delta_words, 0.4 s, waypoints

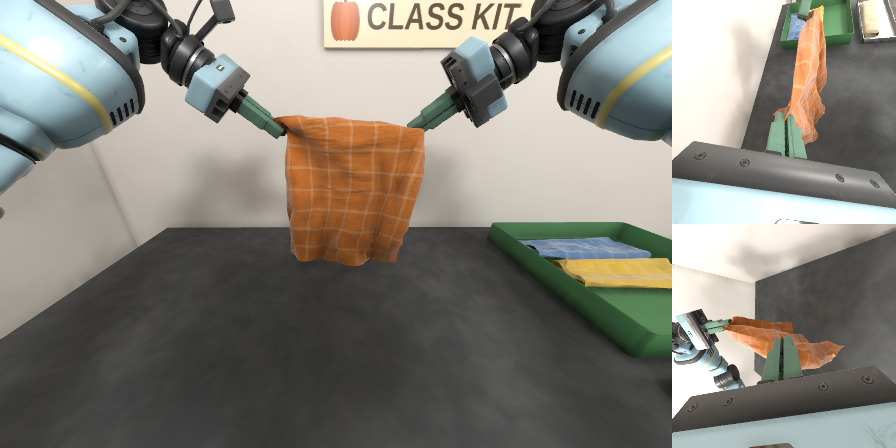R 141 19 424, -74 63 25, 68 68 28, 2. L -107 21 428, 74 63 26, 0 38 -93, 2. Base. Head 0 26. Camera 346, 0 44 90, 100 0 0

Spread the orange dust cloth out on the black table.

R right 1 down 50 away 8 tipleft 1 close 2 L down 49 away 8 ccw 1 tipleft 4 close 2 B500500500
